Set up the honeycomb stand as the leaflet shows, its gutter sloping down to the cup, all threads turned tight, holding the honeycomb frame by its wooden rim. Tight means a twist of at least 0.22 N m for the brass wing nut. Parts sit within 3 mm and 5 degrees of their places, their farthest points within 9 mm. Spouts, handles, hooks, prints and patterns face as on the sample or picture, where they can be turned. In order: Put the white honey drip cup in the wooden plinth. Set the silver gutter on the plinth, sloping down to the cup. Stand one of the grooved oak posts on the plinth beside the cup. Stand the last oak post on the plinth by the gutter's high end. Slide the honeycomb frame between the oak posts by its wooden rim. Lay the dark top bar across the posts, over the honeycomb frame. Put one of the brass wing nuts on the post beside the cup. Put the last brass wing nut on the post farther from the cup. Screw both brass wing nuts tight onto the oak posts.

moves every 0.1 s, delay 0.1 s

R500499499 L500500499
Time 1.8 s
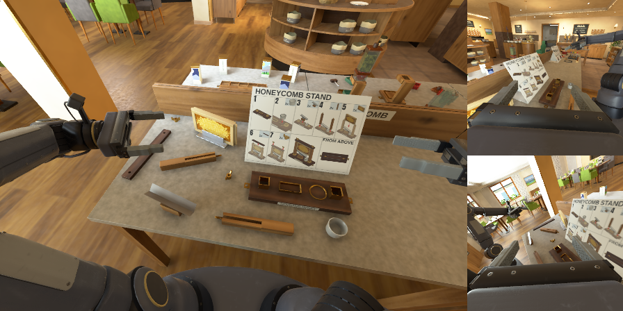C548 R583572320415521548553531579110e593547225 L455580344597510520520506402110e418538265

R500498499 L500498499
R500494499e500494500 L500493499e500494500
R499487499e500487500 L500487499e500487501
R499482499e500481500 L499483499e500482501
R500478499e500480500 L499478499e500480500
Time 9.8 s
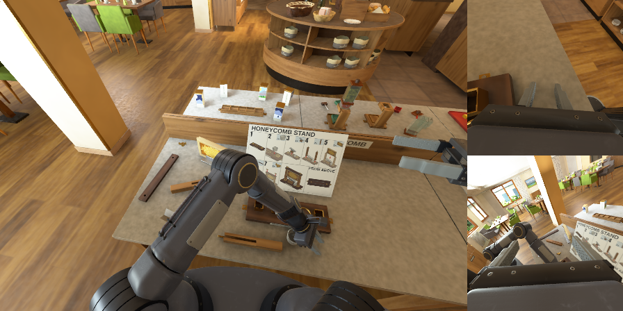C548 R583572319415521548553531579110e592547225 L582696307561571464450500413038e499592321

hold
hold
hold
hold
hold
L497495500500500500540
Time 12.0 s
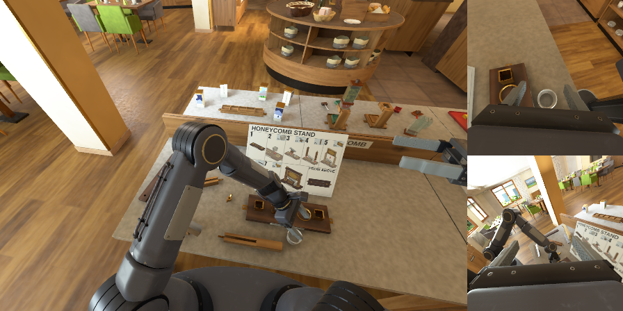C548 R583572319415521548553531579110e592547225 L563674318561571464449500414078e481571322

L488509502500517500500
L484513503500523500500
L486511503500519500500
L492506502500512500500
L495503500500506500500
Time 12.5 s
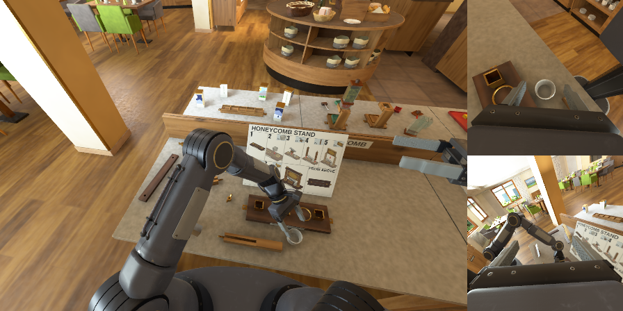C548 R583572319415521548553531579110e592547225 L557680320547571447426500433078e484578324

L498501499
hold
hold
hold
L501506497
L503513495
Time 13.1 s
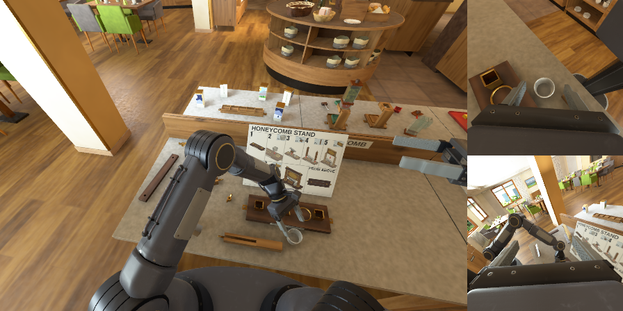C548 R583572319415521548553531579110e592547225 L557681320546571446424500436078e485580325

L505521492
L506525491
L506525491
L505522492500500500460
L503514494500500500460
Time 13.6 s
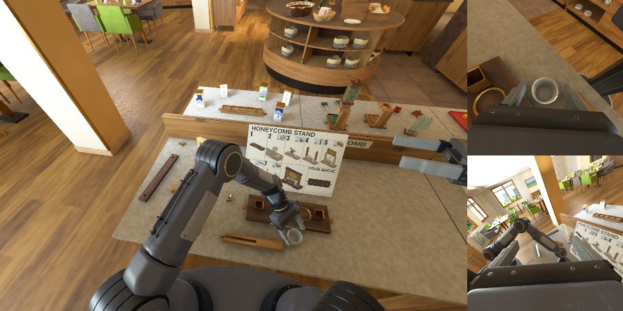C548 R583572319415521548553531579110e592547225 L560693316545571446423500436078e489589326

L502507496501500500460
L501502499
L499500499500500500500
L499499499500500500460
L499499499500500500490
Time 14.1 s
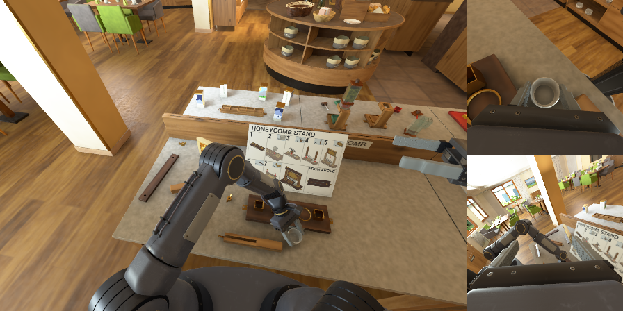C548 R583572319415521548553531579110e592547225 L561696315545571446423500436056e491592327

L499499499500500500490
L499499500500500500490
hold
L499500499
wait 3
L499493499
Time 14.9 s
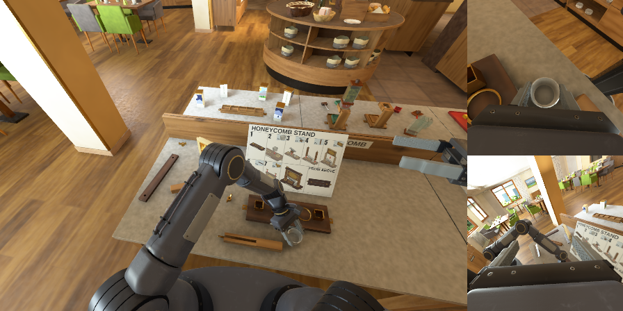C548 R583572319415521548553531579110e592547225 L561696315545571446423500436056e491592327

L500485500500499500500
L506475508500494500500
L513469518500487500500
L523467532500479500500
L529468542500473499500
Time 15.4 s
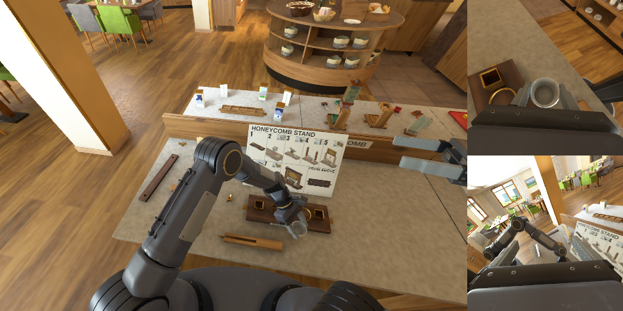C548 R583572319415521548553531579110e592547225 L565685321552571453433500425056e489585325

L528472542500473499500
L524477537500474500500
L515493524501479500500
L507508513501483500500
L502514505500488500500
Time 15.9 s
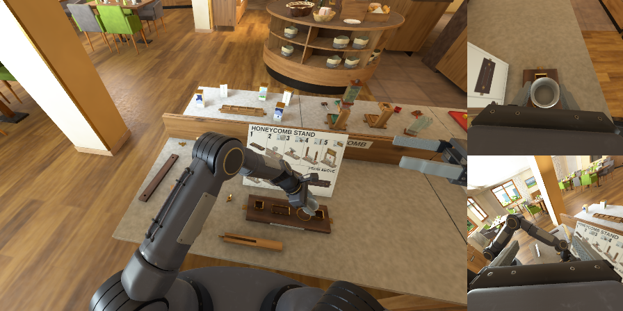C548 R583572319415521548553531579110e592547225 L578676339568571481473500404056e490579321

L499511501500493500500
L499505500
L499501499500499499500
hold
hold
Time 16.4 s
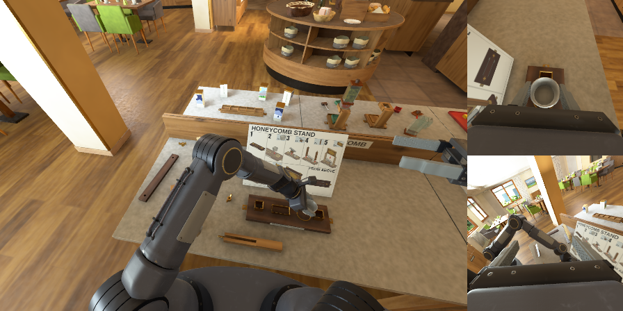C548 R583572319415521548553531579110e592547225 L578680340570571488483500402056e489581323

hold
L499502499
L498505499
L498511499
L497516498
L497517498
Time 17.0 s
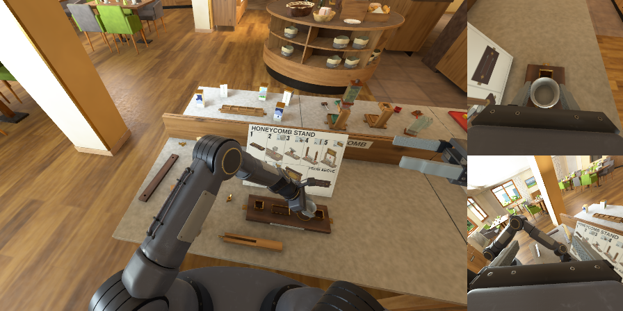C548 R583572319415521548553531579110e592547225 L578683340570571487482500402056e489584324

L498514499501500501500
L498510500
L499507499
L499504499
L499501500
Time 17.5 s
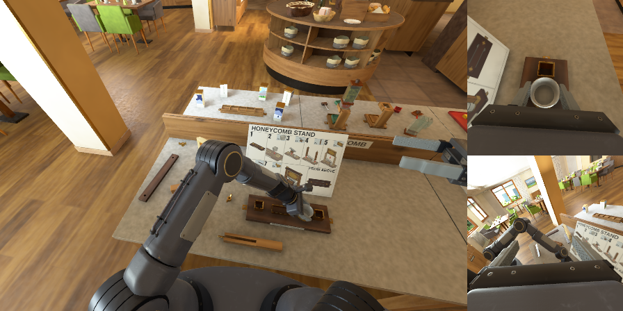C548 R583572319415521548553531579110e592547225 L577690340569571488482500402056e490589326

L499500500
L499500499
hold
hold
L499500499500500500512
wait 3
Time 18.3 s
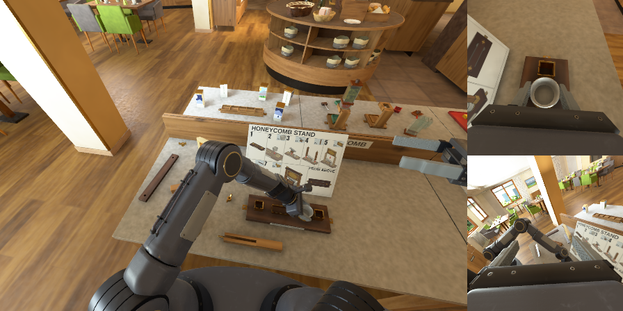C548 R583572319415521548553531579110e592547225 L577691340569571488482500402056e490590327

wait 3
L499499499
hold
hold
L497493499
L495486500
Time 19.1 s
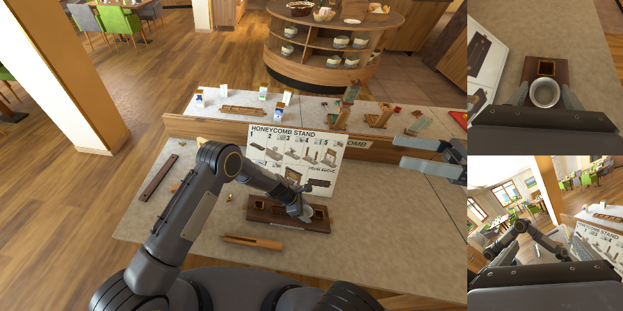C548 R583572319415521548553531579110e592547225 L577691340569571488482500402068e490590327

L491475501
L484468500
L469472498500501500500
L454482497500502500500
L445490495500503500500
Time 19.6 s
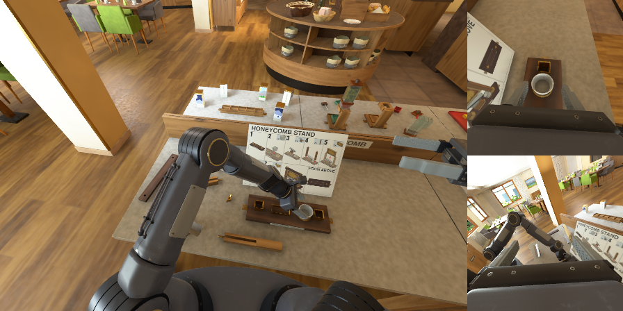C548 R583572319415521548553531579110e592547225 L567678340569571487482500402068e482578325

L440493494499503500500
L438495493499503500500e455485502
L437495494500503500500e456486499
L438495494500504500500e457487496
L438495494500504500500e459488492
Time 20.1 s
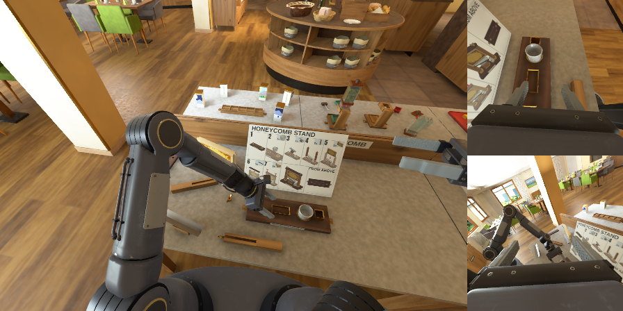C548 R583572319415521548553531579110e592547225 L535675337568571484477500403068e457569327

L437495493500503500500e461488489
L437495493500503500500
L437495494500503500500
L438496494499504500500
L437496494499504500500
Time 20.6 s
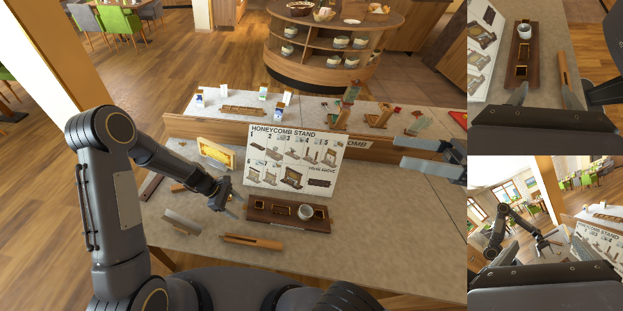C548 R583572319415521548553531579110e592547225 L501672335568571481472501404068e436562321

L437495494500503500500
L438495494500503500500
L438495494500504501500
L438495495500504501500
L438495495500503500500
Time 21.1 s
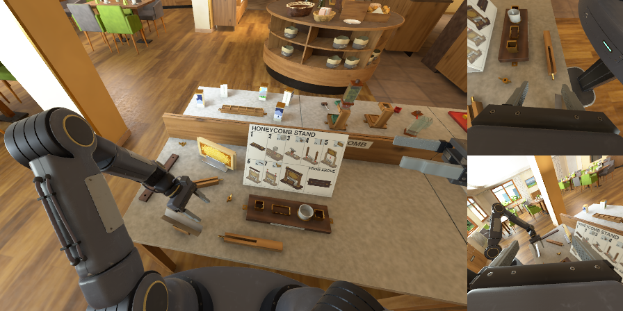C548 R583572319415521548553531579110e592547225 L468669332566571476466500406068e421558312

L443496495500503500500
L452497495
L468498496499502500500
L483499498
L494499499
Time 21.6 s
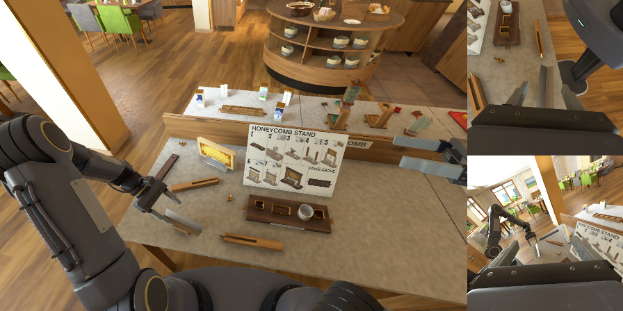C548 R583572320415521548553531579110e593547225 L443667330566571473462500407068e413558307

hold
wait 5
L500500499
hold
hold
L503506497
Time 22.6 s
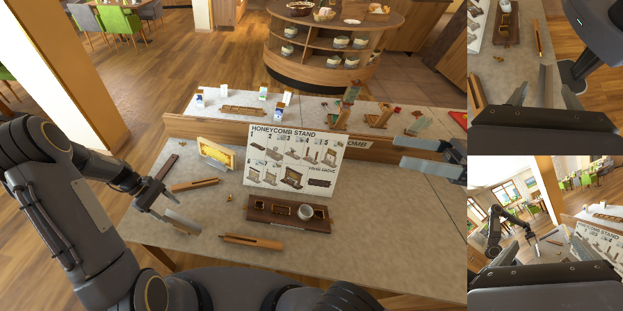C548 R583572320415521548553531579110e593547225 L443667330565571473462500408068e413558307

L506514495
L510521494
L511526493
L511526494
L509522495501499500460
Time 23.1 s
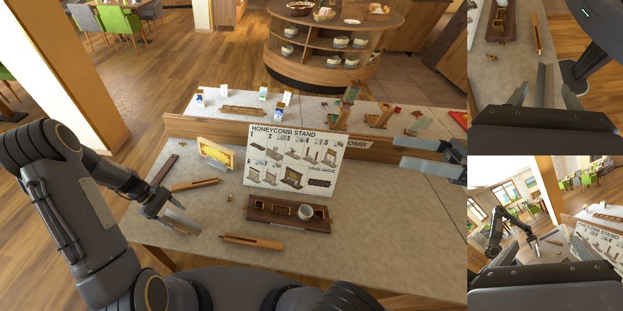C548 R583572319415521548553531579110e592547225 L447678327565571473462500408068e412563312

L506515496501499500460
L503509497500500501460
L501504499500500501460
L499501500500500500460
L499500500501500500490
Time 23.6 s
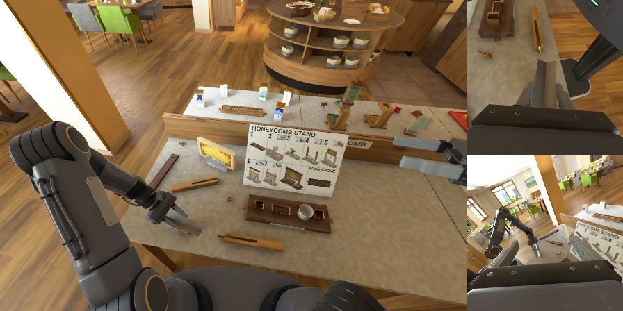C548 R583572319415521548553531579110e592547225 L450684326565571473462500407044e411568316

L499500500501500500490
L499500500500500500490
hold
hold
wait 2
L499493499
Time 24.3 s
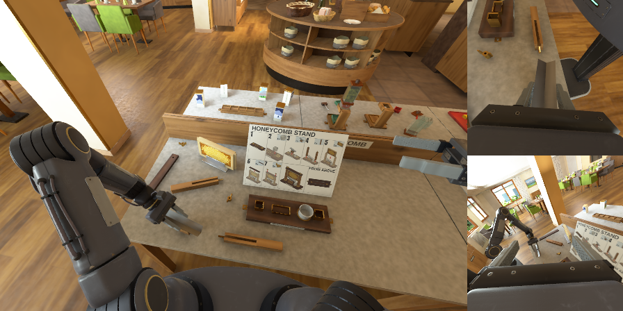C548 R583572320415521548553531579110e592547225 L450684326565571473462500407044e411568316

L499485499
L500473499
L502464499500499500500
L507459500500498500500
L515462502500498499500
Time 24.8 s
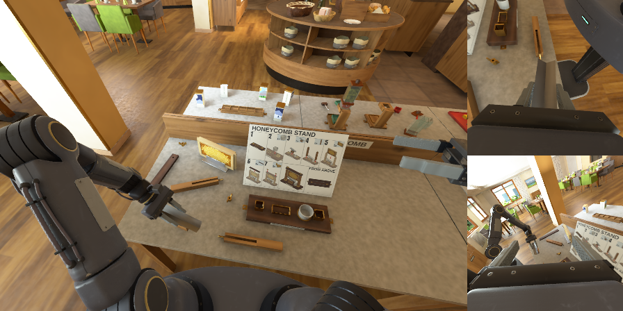C548 R583572319415521548553531579110e593547225 L450671326565571474464500407044e413560309

L534476506500498499500
L552491509500497500500
L562498510500497500500
L564499511500497499500
L564500511500496499500
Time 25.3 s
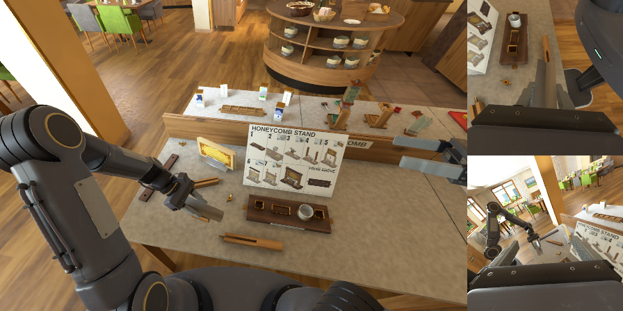C548 R583572320415521548553531579110e592547225 L474663330567571477468500405044e422553306

L564500511501496500500
L564500511501497500500
L564499511500497500500
L564500511500496499500
L564500511501496499500
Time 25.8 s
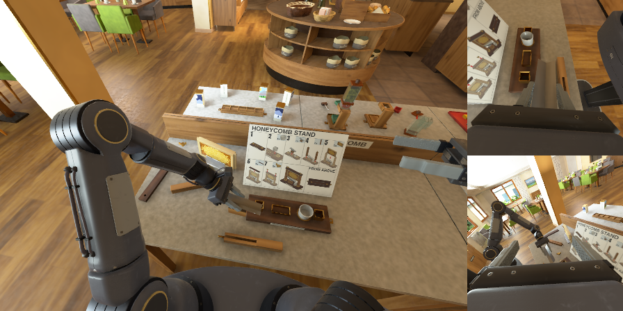C548 R583572319415521548553531579110e592547225 L510663337568571481473499404044e437556316

L564500512501497500500
L563499512501497500500
L561500511501496499500
L557502511500496499500
L541509508
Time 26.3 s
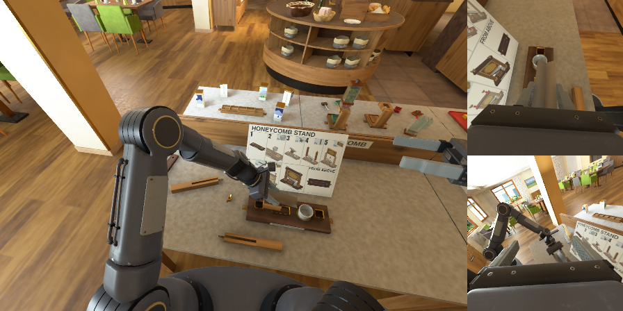C548 R583572319415521548553531579110e592547225 L544664343569571485479500402044e459562321

L520516505501498500500
L506516502
L500512501
L499505500500499500500
hold
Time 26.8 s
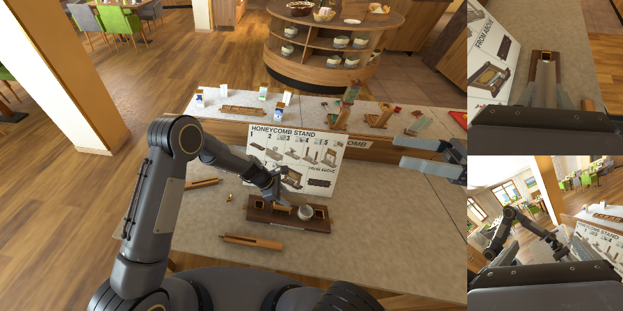C548 R583572319415521548553531579110e592547225 L553671344569571487482500402044e468569325

L499499499
hold
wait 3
L498499500
hold
hold
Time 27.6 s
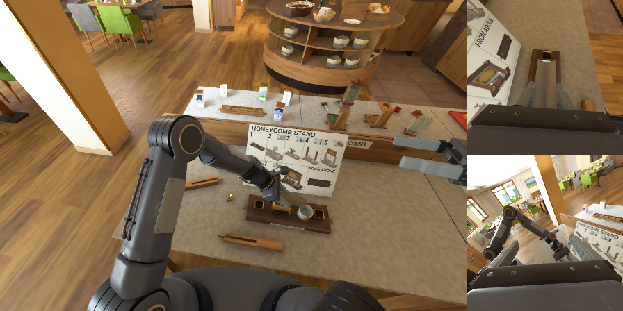C548 R583572319415521548553531579110e592547225 L553671345569571488482500402044e468569325

hold
L499502499
L499505498
L499507498499500500500
L499509499498500500500
L499510499
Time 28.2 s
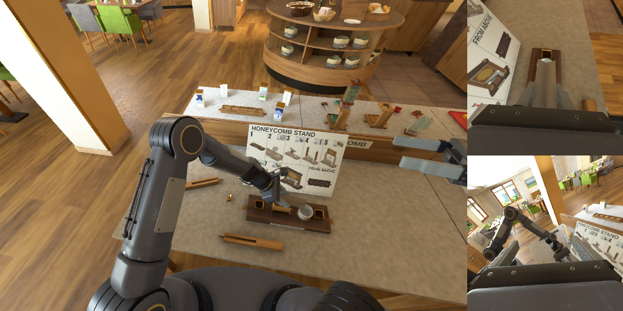C548 R583572319415521548553531579110e592547225 L553673344569571487482499402044e469571326

L499508499
L499507499
L498506499
L499503500
L499501500
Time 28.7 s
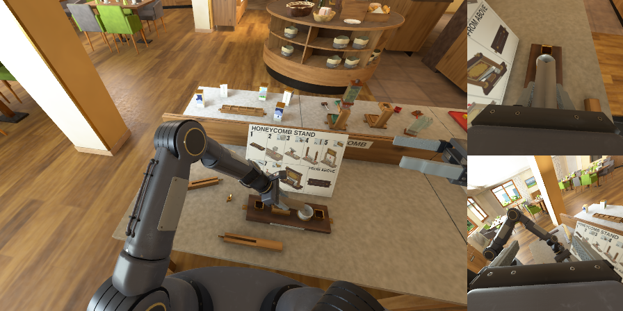C548 R583572319415521548553531579110e592547225 L553678344569571486482498402044e469575329

hold
hold
L499499499
hold
hold
hold
L499499499500500500516
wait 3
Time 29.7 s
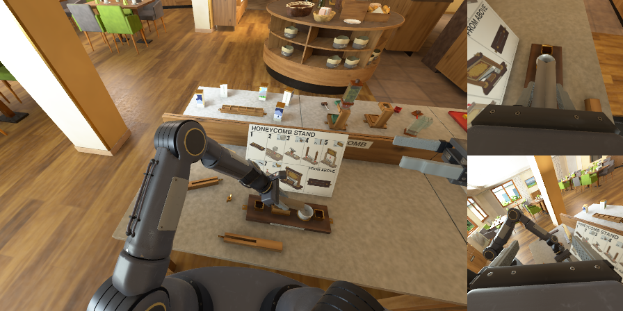C548 R583572319415521548553531579110e592547225 L553678344569571486482498402044e469575329

hold
hold
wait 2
L497493500
L493485500501501500494
L488477497505504499500
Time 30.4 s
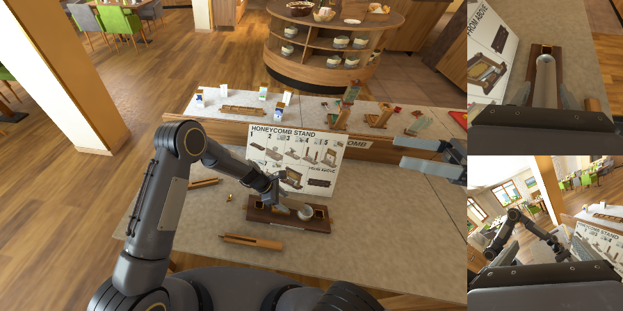C548 R583572319415521548553531579110e592547225 L552677345569571486482498402060e469574328

L483475493509509498500
L476481488518519496500
L471490482526527495500
L469495479530531494500
L470496479530531494500
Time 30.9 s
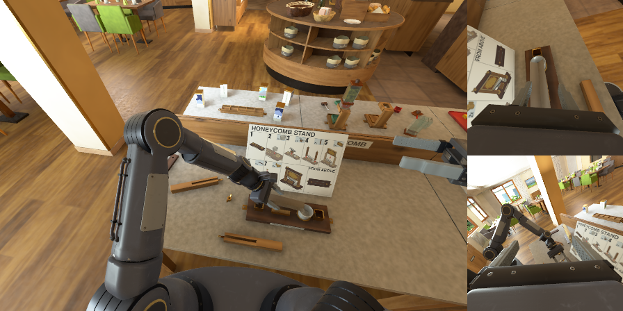C548 R583572319415521548553531579110e592547225 L542667340569571487458525413054e455566325

L469496479531532494500
L470495479531532495500
L469495478531532495500
L470496479530531494500
L470496480530531494500
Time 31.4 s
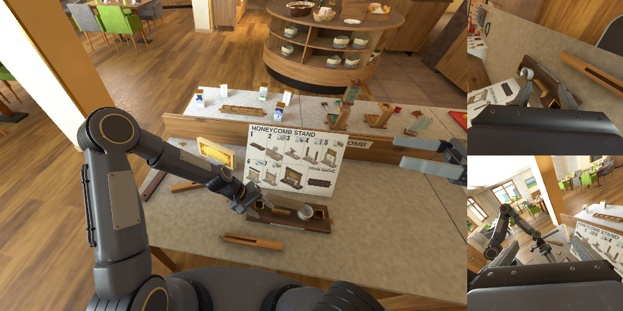C548 R583572319415521548553531579110e592547225 L526665329569571487428566479054e433566324

L470496479530531494500
L470496479531532495500
L471498480531532495500
L478506485530531495500
L484516488531532494500
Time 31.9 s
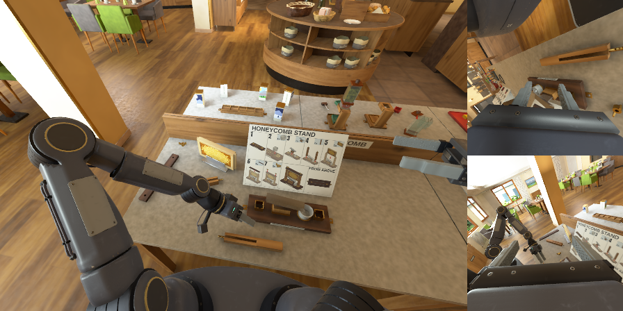C548 R583572319415521548553531579110e592547225 L510663318569571487447562558054e413568317

L492525494531531494500
L497532497530531495500
L499532499528529496500
L500528499525525496500
L499519499517516497500
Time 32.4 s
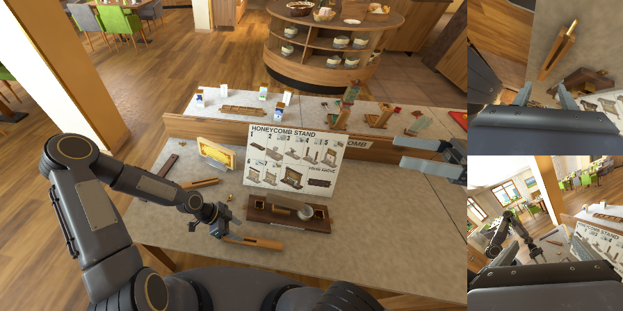C548 R583572320415521548553531579110e592547225 L506677315570571487501517598054e407583322

L499510499509508499500
L499504500504503500500
L500500499501501500500
hold
hold
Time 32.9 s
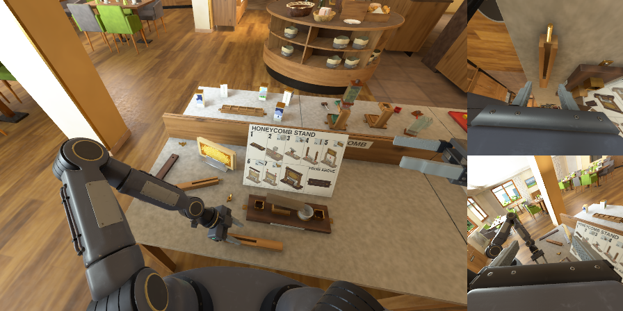C548 R583572319415521548553531579110e592547225 L506683315570571488518500598054e407588325

hold
L503506498
L506514497
L509521497
L511525496
L511525496
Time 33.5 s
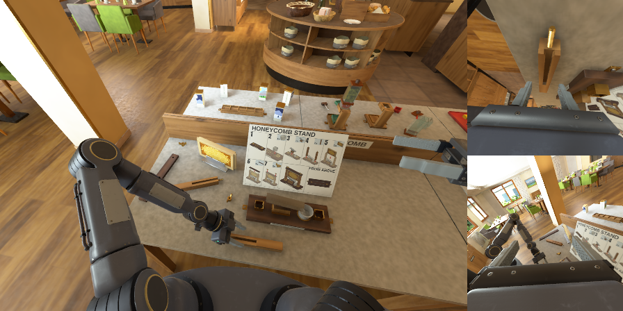C548 R583572320415521548553531579110e592547225 L509690314570571488518500598054e412593329

L509521497500501500460
L506514498500501500460
L502508499500500500460
L501503499
hold
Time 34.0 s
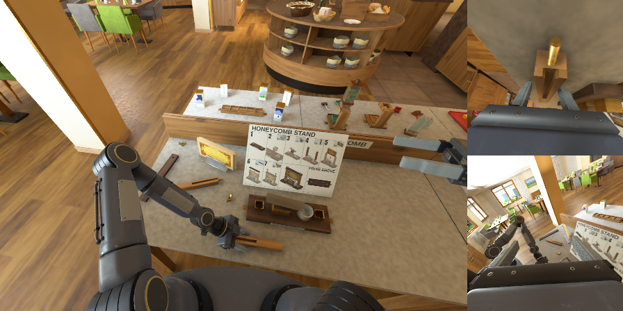C548 R583572319415521548553531579110e592547225 L513699313570571487519500598047e419601335

L499499500500500500461
hold
hold
hold
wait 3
L500494499
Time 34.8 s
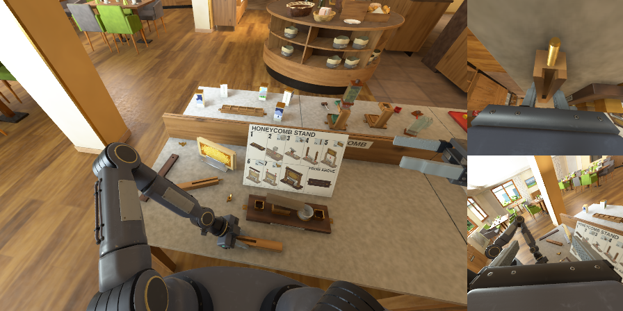C548 R583572319415521548553531579110e592547225 L513699313570571487519500598030e419602335

L500486499500499500500
L500473499498497501500
L500461498494494501500
L499449499486485502500
L499441499477477503500
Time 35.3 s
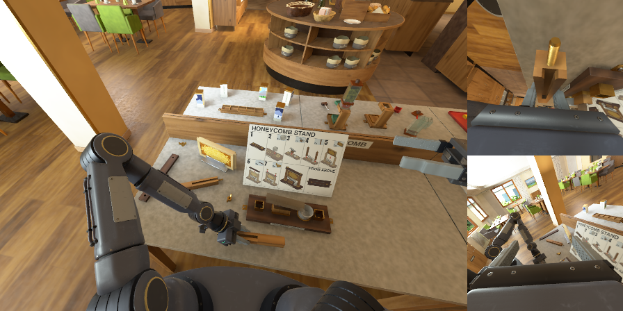C548 R583572319415521548553531579110e592547225 L513685313569571487510508599030e419590332

L500437499472473504500
L500437499471471504500
L500437499471471504500
L503441501471471504500
L516454505471470504500
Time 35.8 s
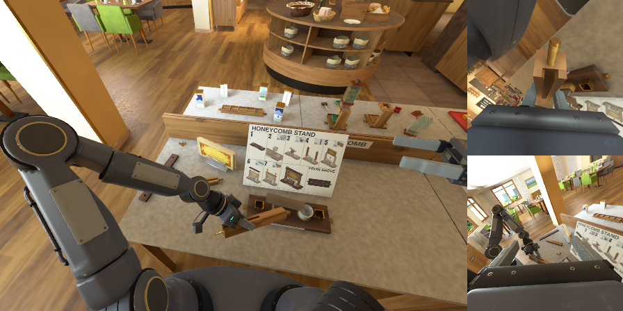C548 R583572319415521548553531579110e592547225 L513651313569571488458553574030e413562311

L532470510471471504500
L547486515470471504500
L556497519470470505500
L560503520471469505500
L560504519472470505500
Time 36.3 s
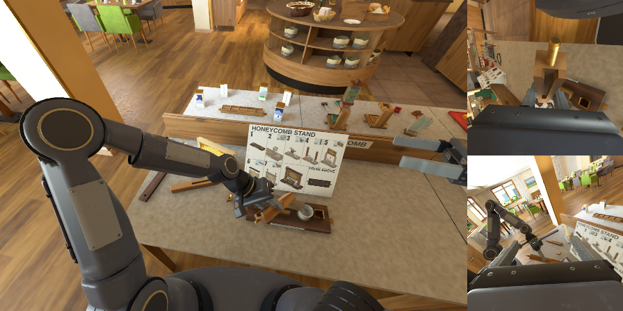C548 R583572320415521548553531579110e592547225 L535641321569571486429570503030e433550308

L559504519472470505500
L559503519471469505500
L560503520471469504500
L558504520472470504500
L557504520472470505500
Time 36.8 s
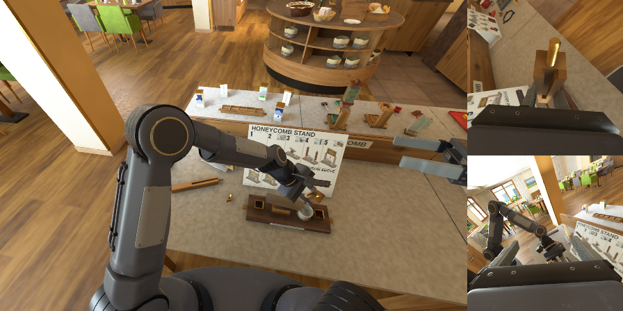C548 R583572319415521548553531579110e592547225 L569643331569571486442543431030e467554312

L552506518474472505500
L537512513478476504500
L518519507483481502500
L504517504489487501500
L499512502494493501500
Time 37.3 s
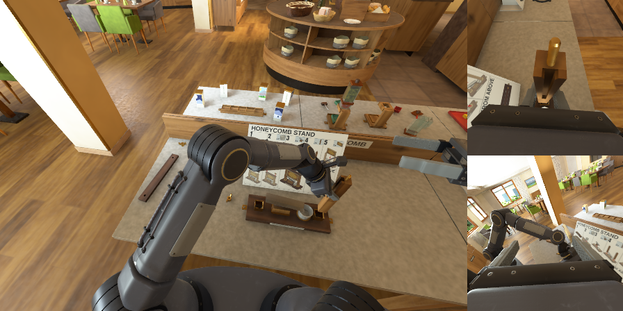C548 R583572319415521548553531579110e592547225 L589650338570571487478504403030e491565310

L498506500497497501500
L498502499499499500500
hold
hold
hold
L499501500
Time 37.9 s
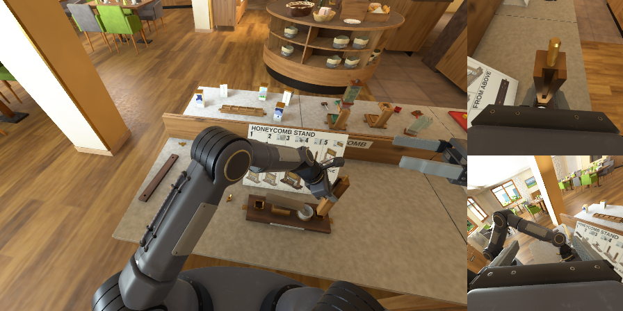C548 R583572319415521548553531579110e592547225 L589652338570571487482500402030e493567311

L499503500
L498506499
L498508499
L499508499
L499507499
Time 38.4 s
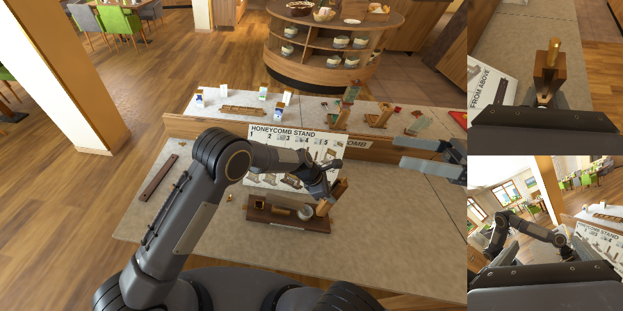C548 R583572319415521548553531579110e592547225 L589655338570571487482500402030e493568312

L499508499
L499510499500500501500
L499514499
L499516499
L498515499
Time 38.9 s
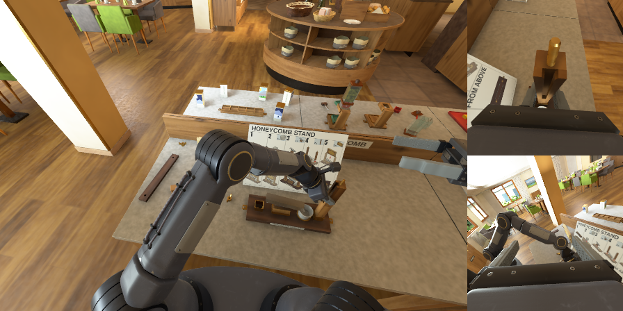C548 R583572320415521548553531579110e592547225 L589659339570571487482500402030e494571314

L498514499
L498511499
L499508499
hold
hold
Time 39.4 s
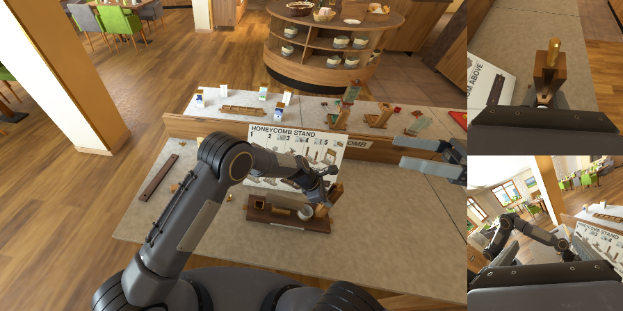C548 R583572320415521548553531579110e592547225 L589663339570571487482499402030e495573315

L498506499501500500500
L498507499
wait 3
L499509499
L499510499
L498512499
hold
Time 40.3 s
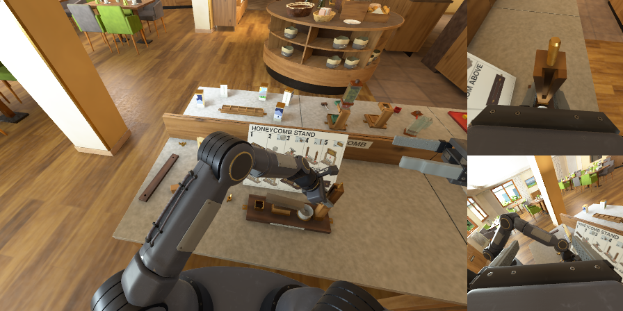C548 R583572320415521548553531579110e592547226 L589663339570570487482500402030e495574315

hold
L498510500
L498507500
L498505500
L498503500
L498502500500500502516
hold
